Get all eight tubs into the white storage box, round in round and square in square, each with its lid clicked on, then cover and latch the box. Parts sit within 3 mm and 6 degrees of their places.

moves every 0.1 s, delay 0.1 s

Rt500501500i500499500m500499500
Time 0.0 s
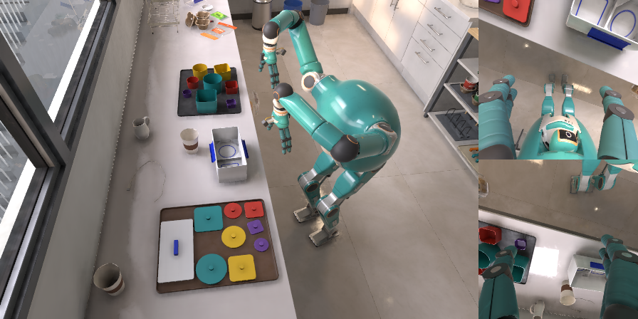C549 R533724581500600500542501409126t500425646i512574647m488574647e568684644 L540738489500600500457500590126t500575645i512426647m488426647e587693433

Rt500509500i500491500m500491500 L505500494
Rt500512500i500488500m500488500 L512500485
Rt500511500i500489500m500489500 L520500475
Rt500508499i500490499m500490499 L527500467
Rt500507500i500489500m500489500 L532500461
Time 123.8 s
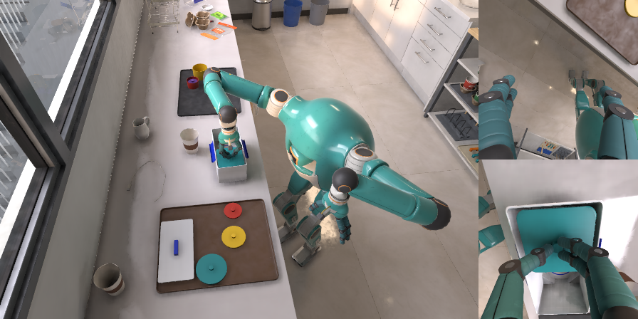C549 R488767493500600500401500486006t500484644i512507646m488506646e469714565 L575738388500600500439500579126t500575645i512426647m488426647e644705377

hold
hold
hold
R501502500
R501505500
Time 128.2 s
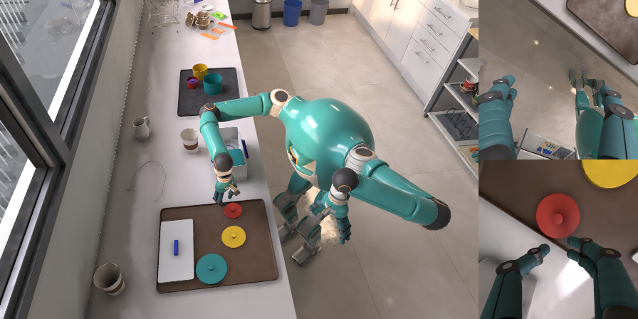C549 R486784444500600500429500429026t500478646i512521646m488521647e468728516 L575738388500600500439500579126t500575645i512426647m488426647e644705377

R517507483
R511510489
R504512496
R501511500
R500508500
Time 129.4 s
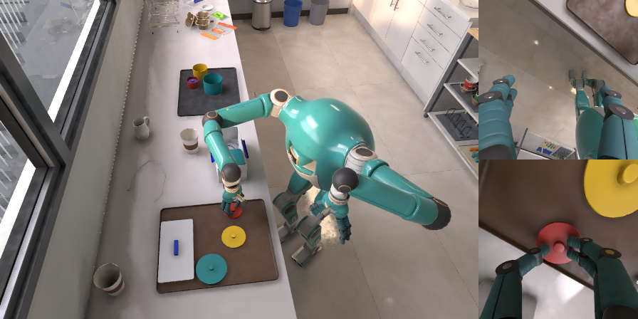C549 R492790437500600500429500429025t500478646i512521646m488521646e471732508 L575738388500600500439500579126t500575645i512426647m488426647e644705377

Rt500504500i500496500m500495500
R501504501t500499500i500496500
Rm500495500
Ri500496500m500495500
Ri500496500m500495500
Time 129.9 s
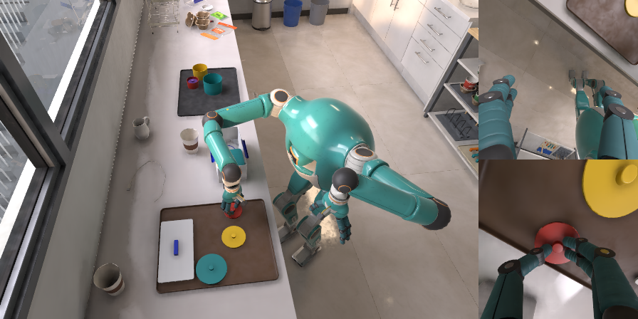C549 R492790437500600499429499429017t500481645i512514646m488516646e471732508 L575738388500600500439500579126t500575645i512426647m488426647e644705377

Ri500496500m500496500
Ri500496500m500496500
Ri500496501m500496501
Rt500499501i500496501
Ri500495500m500496500
Ri500495500m500495500
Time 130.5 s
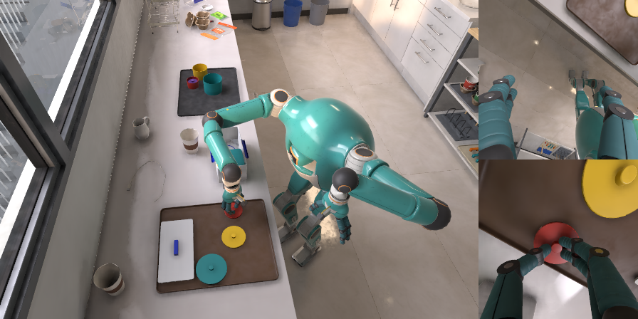C549 R492790437500600499429499429012t500480646i512509647m488510647e471732508 L575738388500600500439500579126t500575645i512426647m488426647e644705377

Rm500494500
Rt500507498i500494498m500496498
Rt500514494i500490495m500492495
Rt500520492i500487493m500489494
hold
Ri500487494
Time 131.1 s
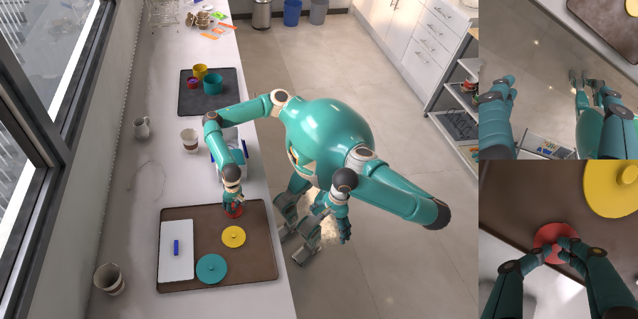C549 R492790437500600500429500429006t500483645i512506646m488506646e471732508 L575738388500600500439500579126t500575645i512426647m488426647e644705377

Rm500489495
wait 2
R500493501
R500480501
R499464500
R500456500e502474500
R500452500
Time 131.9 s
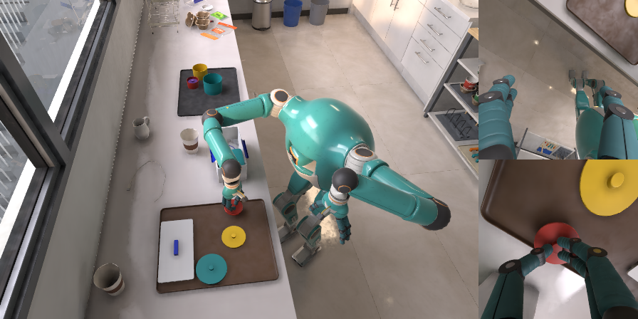C549 R492779437500600500429500429006t500483645i512506646m488506646e471725508 L575738388500600500439500579126t500575645i512426647m488426647e644705377

R500451500
R500458500501499500500
R500467500
R501482500
R501494500
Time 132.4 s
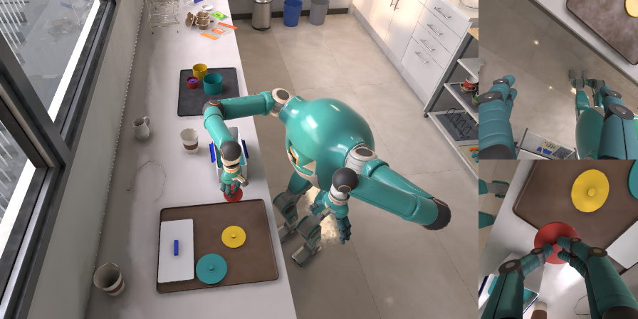C549 R492758437500600500430500429006t500483645i512506646m488506646e473715507 L575738388500600500439500579126t500575645i512426647m488426647e644705377

hold
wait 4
R500501500
hold
hold
hold
